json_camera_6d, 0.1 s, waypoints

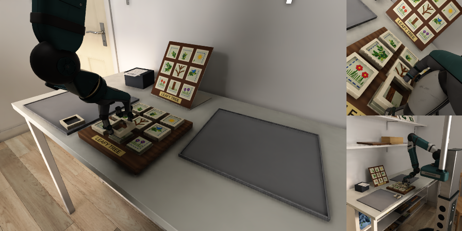R -151 26 521, 2 84 54, 59 -44 68, 35, tips 16 13 125, 15 81 125, 7 45 63. Camera 351, 2 -87 -50
{"arm": {"position": [-0.151, 0.026, 0.521], "rotation": [-0.808, -0.305, 0.505, 0.589, -0.444, 0.675], "gripper": 0.035, "thumb": [0.016, 0.013, 0.125], "index": [0.015, 0.081, 0.125], "middle": [0.007, 0.045, 0.063]}}

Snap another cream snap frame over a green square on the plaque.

{"arm": {"position": [-0.155, 0.033, 0.523], "rotation": [-0.809, -0.305, 0.503, 0.588, -0.444, 0.676], "gripper": 0.021, "thumb": [0.017, 0.034, 0.121], "index": [0.017, 0.062, 0.122], "middle": [0.007, 0.045, 0.063]}}
